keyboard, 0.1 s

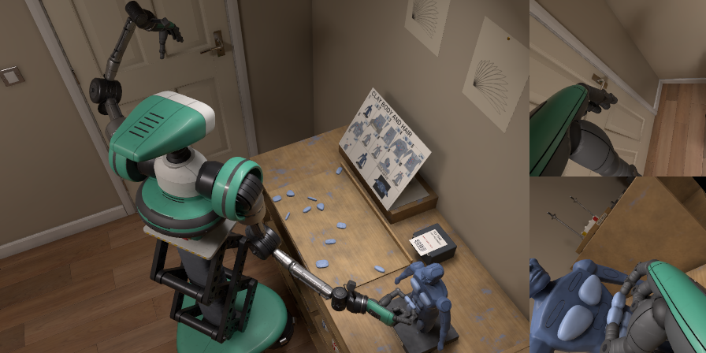R 334 1425 724, 94 0 35, 35 2 -94, 26, tips 16 18 107, 16 74 108, 7 45 64, -10 43 56, -22 42 51. L -437 1004 1580, 0 100 0, -47 0 -88, 96, tips 15 12 123, 21 -106 124, 4 -106 125, -13 -107 122, -28 -104 102. Base. Camera 1633, -6 74 67, 100 9 0

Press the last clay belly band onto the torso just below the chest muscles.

R> x15
